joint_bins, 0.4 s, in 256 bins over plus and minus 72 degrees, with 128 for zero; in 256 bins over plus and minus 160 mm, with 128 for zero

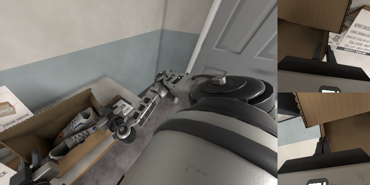R joints 55 44 -108 128 -37 -93 105, 430 -143 171, 99 -2 -17, 2 100 1, 2. L joints 63 39 -117 128 -33 -99 110, 424 127 173, 98 0 -17, -1 100 -1, 17. Torso joints 474. Base. Head -48 44. Camera 95 -62 551, 48 -54 -69, -75 -67 0

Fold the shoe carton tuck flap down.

128 128 128 128 128 128 128 0 109 137 136 142 111 121 115 40 128 128 128 128 128 128
